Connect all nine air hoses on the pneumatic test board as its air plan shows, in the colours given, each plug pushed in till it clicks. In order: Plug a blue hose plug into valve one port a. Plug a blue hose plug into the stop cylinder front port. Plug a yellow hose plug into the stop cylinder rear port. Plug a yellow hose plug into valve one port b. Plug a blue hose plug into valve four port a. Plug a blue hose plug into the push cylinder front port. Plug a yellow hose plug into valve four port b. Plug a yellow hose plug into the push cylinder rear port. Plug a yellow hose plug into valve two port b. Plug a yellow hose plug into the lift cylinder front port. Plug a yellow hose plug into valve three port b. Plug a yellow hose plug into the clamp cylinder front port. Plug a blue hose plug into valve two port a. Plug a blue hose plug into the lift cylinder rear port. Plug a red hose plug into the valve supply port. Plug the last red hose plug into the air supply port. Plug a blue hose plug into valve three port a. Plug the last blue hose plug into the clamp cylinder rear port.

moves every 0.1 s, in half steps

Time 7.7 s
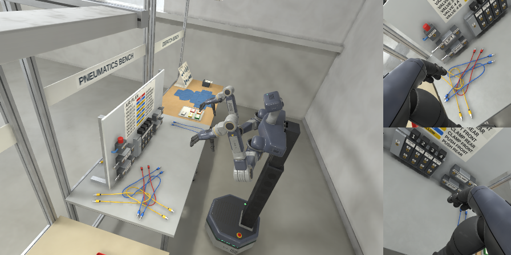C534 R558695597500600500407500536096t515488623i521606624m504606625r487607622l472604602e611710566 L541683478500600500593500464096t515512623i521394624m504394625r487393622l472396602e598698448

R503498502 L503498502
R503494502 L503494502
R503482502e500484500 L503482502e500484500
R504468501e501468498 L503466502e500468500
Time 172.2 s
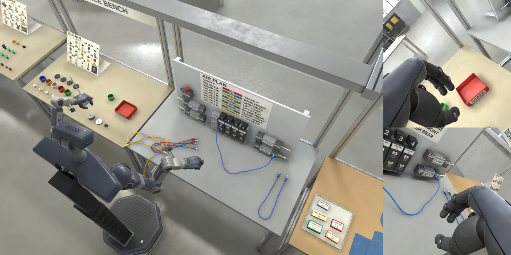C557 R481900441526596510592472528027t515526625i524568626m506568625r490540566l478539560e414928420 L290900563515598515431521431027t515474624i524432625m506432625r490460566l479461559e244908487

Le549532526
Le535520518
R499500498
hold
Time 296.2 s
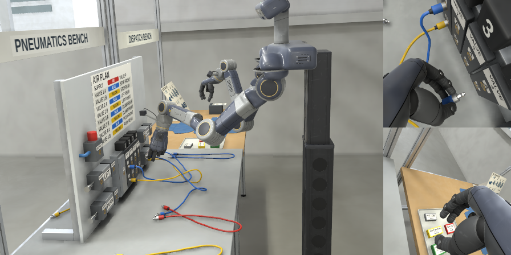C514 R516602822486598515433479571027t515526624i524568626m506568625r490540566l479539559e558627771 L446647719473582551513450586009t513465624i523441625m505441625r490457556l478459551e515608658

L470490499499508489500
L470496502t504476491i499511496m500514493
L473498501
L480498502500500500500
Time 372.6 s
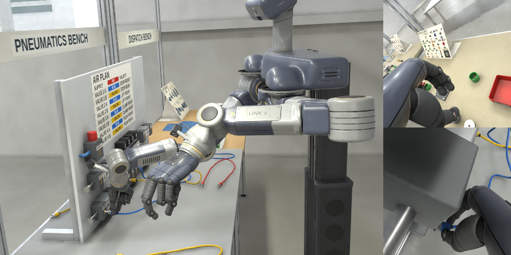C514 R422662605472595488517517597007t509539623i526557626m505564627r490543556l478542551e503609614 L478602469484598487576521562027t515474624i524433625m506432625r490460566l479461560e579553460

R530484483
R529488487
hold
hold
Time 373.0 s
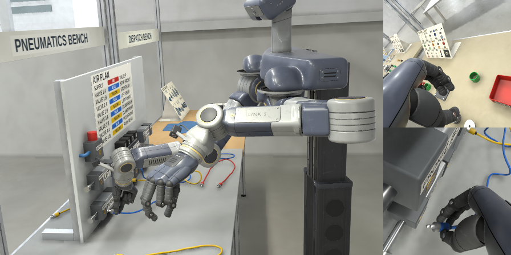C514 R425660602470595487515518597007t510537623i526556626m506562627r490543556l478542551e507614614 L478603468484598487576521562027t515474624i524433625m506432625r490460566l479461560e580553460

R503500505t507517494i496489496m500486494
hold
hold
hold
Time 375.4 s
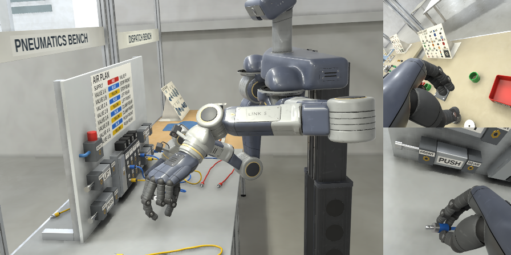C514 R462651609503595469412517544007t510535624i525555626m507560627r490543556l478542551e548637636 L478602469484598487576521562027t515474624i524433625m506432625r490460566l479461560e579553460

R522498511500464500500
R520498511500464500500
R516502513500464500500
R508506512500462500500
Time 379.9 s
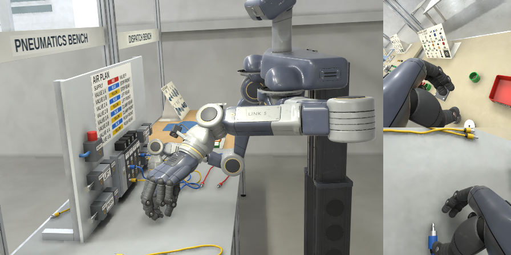C514 R465672623529596503453517413050t515514625i524579625m506580625r490540566l478539560e534634641 L478602469484598487576521562027t515474624i524433625m506432625r490460566l479461560e579553460

R510438500
R510428500
R510428500
R507454501
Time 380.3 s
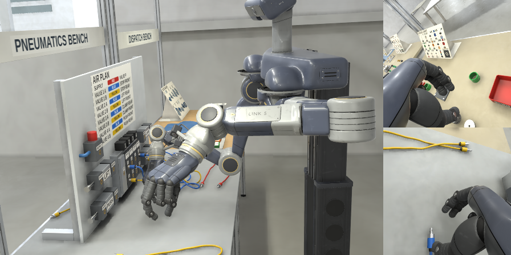C514 R467658623529596503453517413050t515514625i524579625m506580625r490540566l478539560e531633641 L478602469484598487576521562027t515474624i524433625m506432625r490460566l479461560e579553460

hold
hold
hold
R504488521496514502500t500509500i500492500m500492500
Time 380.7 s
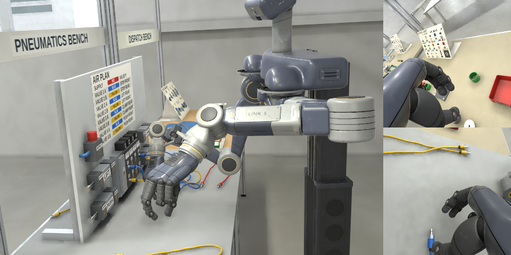C514 R468655623529596503453517413050t515514625i524579625m506580625r490540566l478539560e531633641 L478602469484598487576521562027t515474624i524433625m506432625r490460566l479461560e579553460

R506478541495528503500t500503500i500499500m500499500l501500499
R506476549493534505500t501511499i499495500m500495499r500500498l501500498
R505476551493534505500t500504500i500495500m500495500r501500500l501500500
R504474549493534505500t500504500i500495500m500495500r500500501
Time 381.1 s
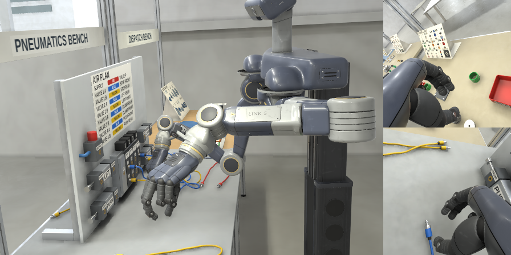C514 R468650632526596492434511426035t515523624i523574625m506574625r490540565l479539559e535634642 L478602469484598487576521562027t515474624i524433625m506432625r490460566l479461560e580553460

R505476548495534503500t500503500i500495500m500496500r500500501l500500501
R506476549496534505500i500498500
R506474549495534506500t501513497i499494499m500494498r500501498l500501498
R506474549495534506500t500503500i500498500m500499500r500501500l500500499
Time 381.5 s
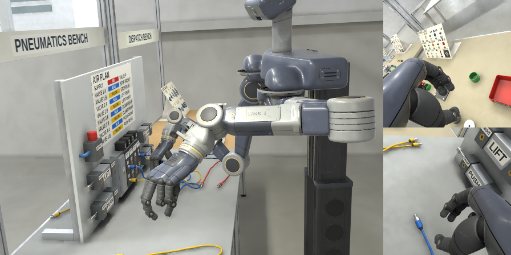C514 R469644642518597482416506446026t516528624i523568625m506569625r490540566l479539559e538635642 L478602469484598487576521562027t515474624i524433625m506432625r490460566l479461560e579553460

R506474549495534506500t500510498i500494499m500495499r500500498l500500498
R507474552496534507500t499494501i501501500m500501501r500500501l500500501
R507472555498534506500
R507472555498534506500i500503501
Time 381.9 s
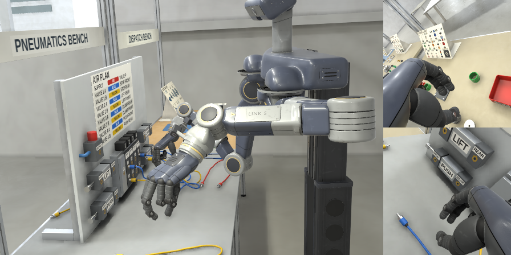C514 R469639651509597476406500466020t515531623i524565625m506567624r490540565l478539559e539635642 L478602469484598487576521562027t515474624i524433625m506432625r490460566l479461560e579553460

R507470555499534507500
R507470555499534507500
R507470555498534509500
R509470556499534507500
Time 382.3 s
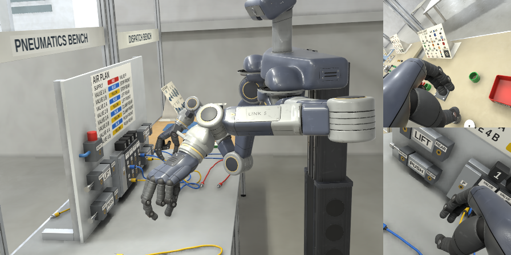C514 R470632664495597474400494495027t515526624i524568626m506568625r490541566l478539559e539635643 L478602469484598487576521562027t515474624i524433625m506432625r490460566l479461560e579553460

R507470558499536507500
R506470556501534508500
R507470555501534508500
R507470555502534507500
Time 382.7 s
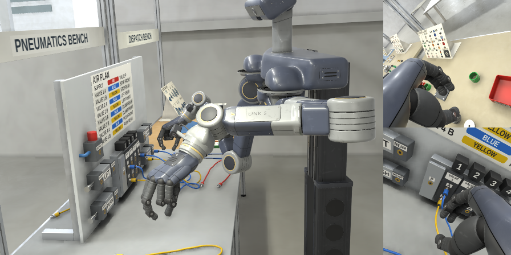C514 R471625677483596477403488521027t515526624i524568626m506568625r490541566l478539559e538635645 L478602469484598487576521562027t515474624i524433625m506432625r490460566l479461560e579553460

R507470555502534507500
R507470555502534507500
R507470555502534507500
R507468555504534508500
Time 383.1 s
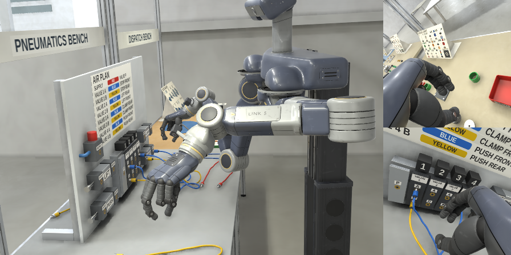C514 R471619689473595484413483545027t515526624i524568626m506568625r490541566l478539559e535634647 L478602469484598487576521562027t515474624i524433625m506432625r490460566l479461560e579553460

R506472549505532507500
R504482529503520503500
R502494510502508501500
hold
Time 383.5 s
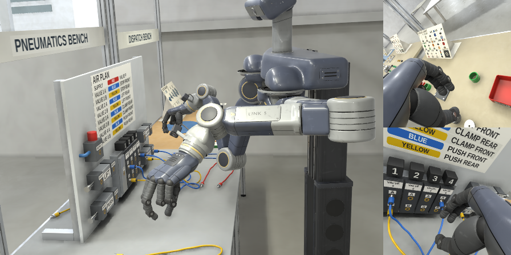C514 R472615696468594491421479558027t515526624i524568626m506568625r490541566l478539560e533633648 L478602469484598487576521562027t515474624i524433625m506432625r490460566l479461560e579553460

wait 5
R503500500
hold
hold
R502500501
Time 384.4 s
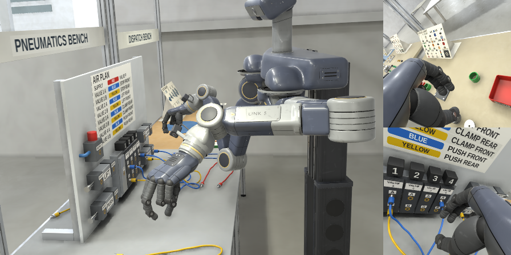C514 R472615696468594491421479558027t515526624i524568626m506568625r490541566l478539560e534633647 L478602469484598487576521562027t515474624i524433625m506432625r490460566l479461560e579553460

B500497496
B500488484
B498475467
B497464451
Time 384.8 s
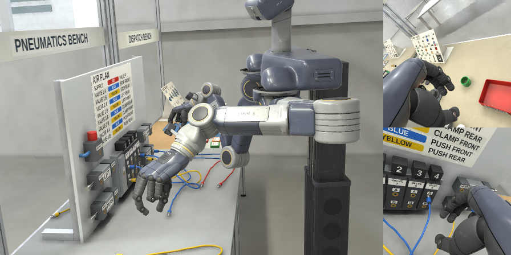C514 R477614704468595493424479562027t515526624i524568626m506568625r490541566l478539560e537633655 L472603477483598489579520558027t515474624i524433625m506432625r490460566l479461560e573553465

B496456440
B496452435
B496452435
B496456441
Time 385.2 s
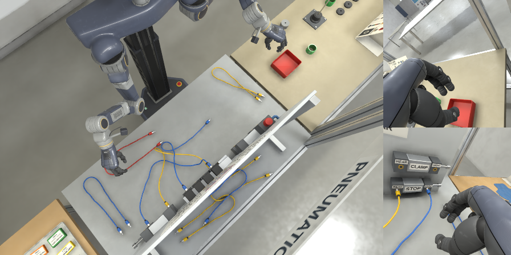C576 R417769270526594480498480402027t515526624i524568626m506568625r490541566l478539560e425787350 L598756406520598494406521526027t515474624i524433625m506432625r490460566l479461560e548706499

B497464451
B498475466
B499488483
hold
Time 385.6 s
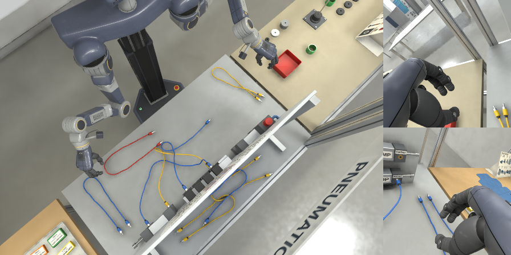C576 R395769268524594478489480403027t515526624i524568626m506568625r490541566l478539560e407787347 L588755389520598493408521534027t515474624i524433625m506432625r490460566l479461560e545706481

hold
hold
hold
hold
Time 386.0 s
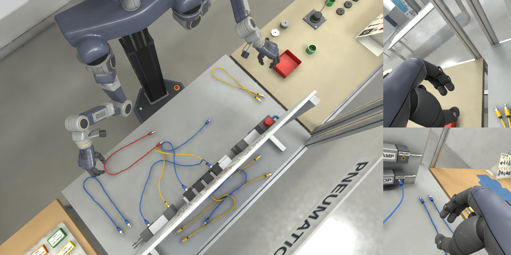C576 R398768269524594477490479403027t515526624i524568626m506568625r490541566l478539560e407787347 L590756390519598492408521534027t515474624i524433625m506432625r490460566l479461560e546706481

hold
hold
hold
L490508494500516502500
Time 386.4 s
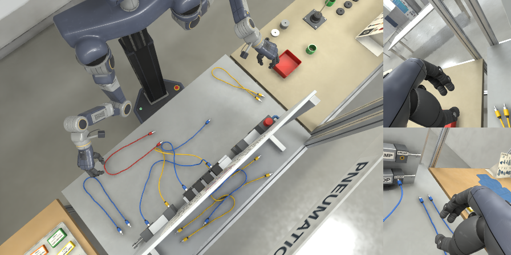C576 R397769269524594477490479403027t515526624i524568626m506568625r490541566l478539560e407787347 L589756389519598492409521535027t515474624i524433625m506432625r490460566l479461560e546706481

L478516484500532502500
L472518482498536502500
L470518482498536502500e484506514
L472520480500538502500
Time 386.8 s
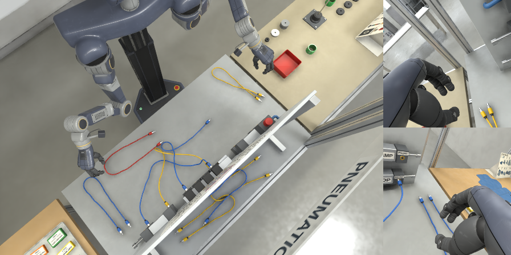C576 R397769269524594477490479403027t515526624i524568626m506568625r490541566l478539560e407787347 L583760385515598487421519559027t515474624i524433625m506432625r490460566l479461560e542709485

L474520480500538502500
L474518482500536502500
L474518482500536502500
L474518480500538502500
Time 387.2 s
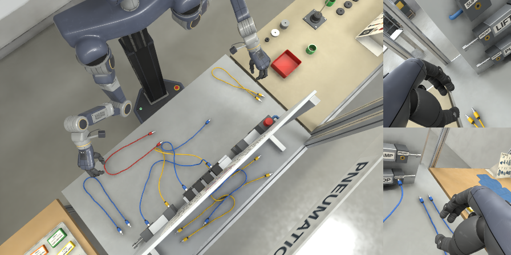C576 R397769269524594477490479403027t515526624i524568626m506568625r490541566l478539560e407787347 L578765380509598484441518579027t515474624i524433625m506432625r490460566l479461560e541709485

L472518480500538502500e508492492
L472518480500536502500e512500488
L474520480500536502500e514516492
L474520480500538502500
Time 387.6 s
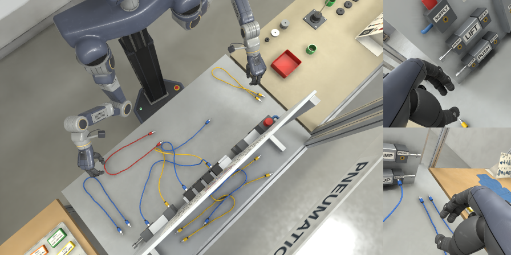C576 R397768269524594477490479403027t515526624i524568626m506568625r490541566l478539560e407787347 L572769375503599483464517592027t515474624i524433625m506432625r490460566l479461560e544709483

L474518482502538502500
L474518482502536502500
L472518480502538502500
L472520480502538502500
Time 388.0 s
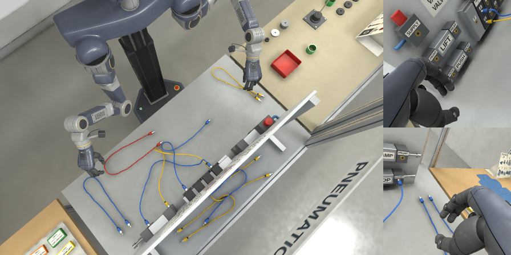C576 R397769269524594477490479403027t515526624i524568626m506568625r490541566l478539560e407787348 L566774371496599485492515599027t515474624i524433625m506432625r490460566l479461560e548719480

L474518478502536500500
L474518480502536500500
L472520480502538502500e526528464
L472520480502538502500e528520460
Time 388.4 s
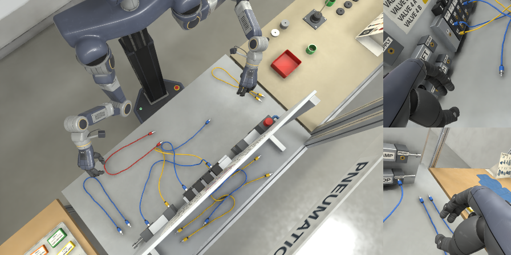C576 R397769269524594477490479403027t515526624i524568626m506568625r490541566l478539560e407787347 L560779366491599488519514597027t515474624i524433625m506432625r490460566l479461560e553726473

L474518478502536500500
L474518478502536500500
L472518480502536500500
L472518480502536500500
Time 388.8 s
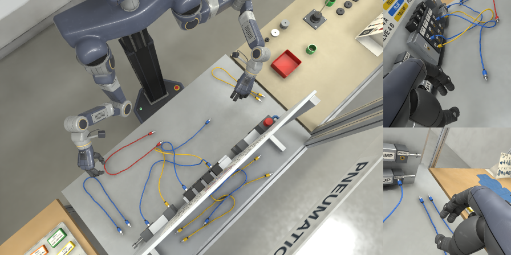C576 R397769269524594477490479403027t515526624i524568626m506568625r490541566l478539560e407787347 L555783362488599492545512588027t515474624i524433625m506432625r490460566l479461560e558731463

L474520480502536500500e524510448
L472520478502536500500
L472518478502538500500
L472518480502538500500
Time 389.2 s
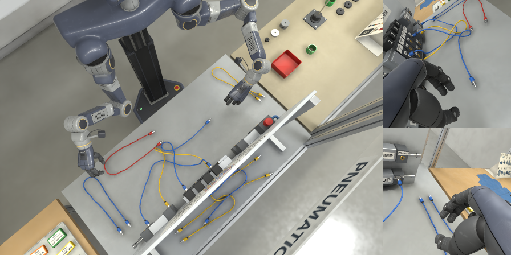C576 R397769269524594477490479403027t515526624i524568626m506568625r490541566l478539560e407787347 L549787357487599497568511572027t515474624i524433625m506432625r490460566l479461560e563734452

L472518480502536500500
L472518478502536500500e516500436
L472518478502536498500
L472520480502536498500
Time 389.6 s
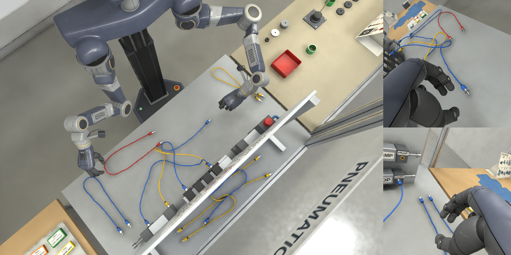C576 R397769269524594477490479403027t515526624i524568626m506568625r490541566l478539560e407787347 L544791353487599502584510553027t515474624i524433625m506432625r490460566l479461560e566735438

L472520480502536498500
L472518478502536498500
L472518478502536498500
L472520480502536498500e496498428
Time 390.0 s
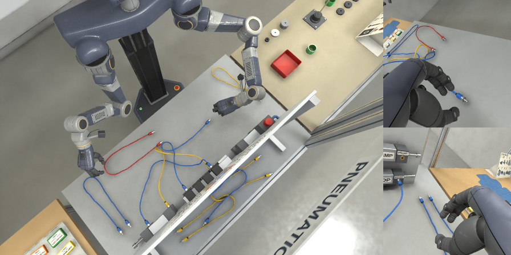C576 R397769269524594477490479403027t515526624i524568626m506568625r490541566l478539560e407787347 L538796348489599507596508528027t515474624i524433625m506432625r490460566l479461560e566736424

L472520480502536498500e494494428
L472518480502536498500
L470518480502538498500
L470518480500538498500
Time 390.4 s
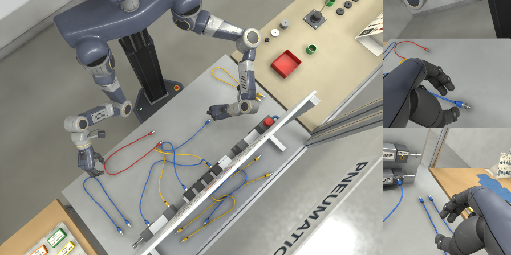C576 R397769269524594477490479403027t515526624i524568626m506568625r490541566l478539560e407787347 L531801343494599512600507497027t515474624i524433625m506432625r490460566l479461560e564736408

L472520480500536498500
L472520480502536498500
L472518480502536496500e470494434
L472518480500536496500e466496432
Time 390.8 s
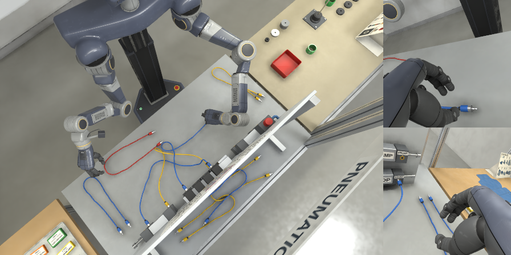C576 R397769269524594477490479403027t515526624i524568626m506568625r490541566l478539560e407787347 L526805338499599513595505470027t515474624i524433625m506432625r490460566l479461560e558737394

L472518480500536498500e462500438
L472520482500536498500e458502440
L472518482500536496500e456502444
L472518482500538496500e452500446
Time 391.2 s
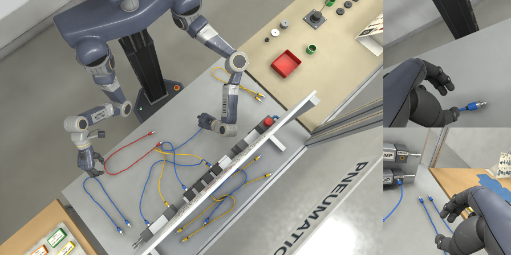C576 R397769269524594477490479403027t515526624i524568626m506568625r490541566l478539560e407787347 L520810333505599513583503445027t515474624i524433625m506432625r490460566l479461560e549737381

L474518484500536498500
L484510490500520498500
L494502498500506500500
hold
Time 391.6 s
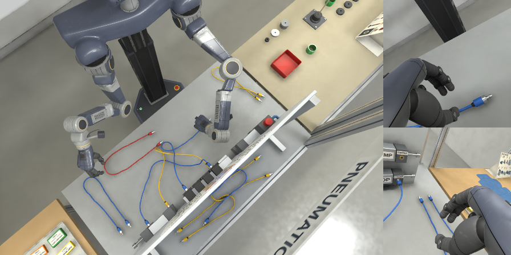C576 R397769269524594477490479403027t515526624i524568626m506568625r490541566l478539560e407787347 L517812331507599513575503434027t515474624i524433625m506432625r490460566l479461560e542737374

hold
hold
hold
L502500502
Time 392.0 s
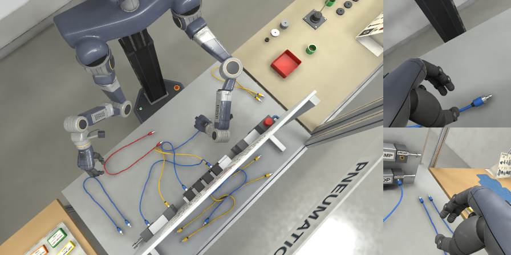C576 R397769269524594477490479403027t515526624i524568626m506568625r490541566l478539560e407787347 L517812331507599513575503434027t515474624i524433625m506432625r490460566l479461560e542737374

hold
hold
hold
L512522518498504500500
L522544532498506500500
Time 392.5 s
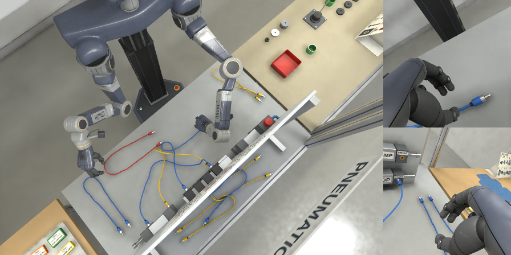C576 R397769269524594477490479403027t515526624i524568626m506568625r490541566l478539560e407787347 L518812331507599512575503434027t515474624i524433625m506432625r490460566l479461560e543738375

L524554536500508500500
L522554532500506500500
L514548522500504500500e492518502
L506538512
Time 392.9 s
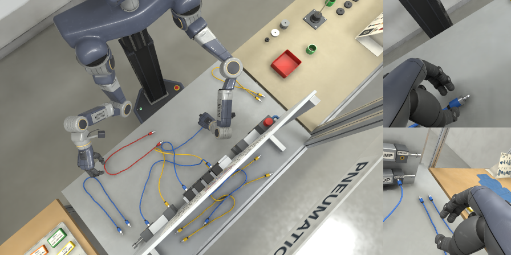C576 R397769269524594477490479403027t515526624i524568626m506568625r490541566l478539560e407787347 L523824338507599512572503431027t515474624i524433625m506432625r490460566l479461560e543744378

L502528504
L500522502
hold
L500502502
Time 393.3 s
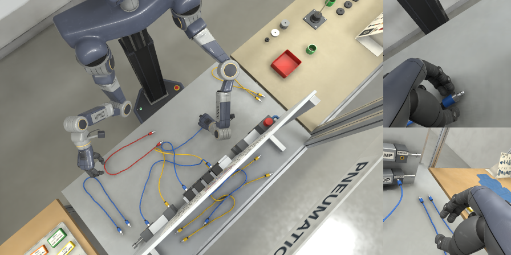C576 R397769269524594477490479403027t515526624i524568626m506568625r490541566l478539560e407787347 L523830338507599512571503430027t515474624i524433625m506432625r490460566l479461560e541746377

L500502504
hold
hold
Lt500495500i500503500m500503500
Li500504500m500504500
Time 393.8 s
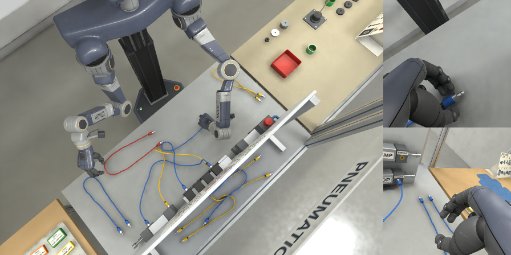C576 R397769269524594477490479403027t515526624i524568626m506568625r490541566l478539560e407787347 L523830339507599512571503430026t515474624i524433625m506433625r490460566l479461560e541746377

Lt500494500m500505500
Lt500495500i500504500m500504500
Lt500495500i500504500m500504500
Lt500495500i500504500m500504500
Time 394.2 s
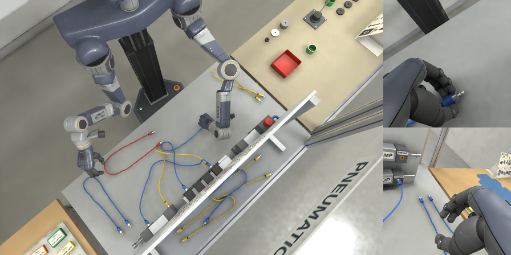C576 R397769269524594477490479403027t515526624i524568626m506568625r490541566l478539560e407787347 L523830338507599512571503430016t515469625i524438625m506438625r490460566l479461560e541746378

Lt500495499i500504500m500504500
L498500502i500504500m500504500
L496488500t500497499i499500500m501500500
L494468496t501488496i499504498m500504498r500500499l500500499
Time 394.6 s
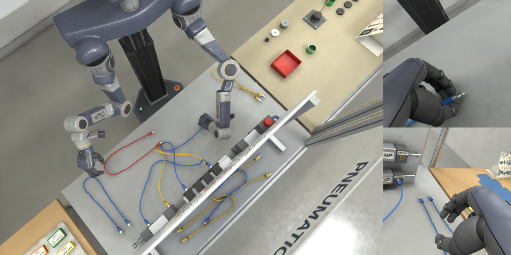C576 R397769269524594477490479403027t515526624i524568626m506568625r490541566l478539560e407787347 L523829338507599512571503430012t515468625i524441626m506441626r490460566l479461560e542745377

L492444494t502479493i498508497m499508496r500500497l500500497
L490434492t503474490i498512495m499512494l501500497e516464496
L492454496r500500497
Li498513495r500500497l501499498
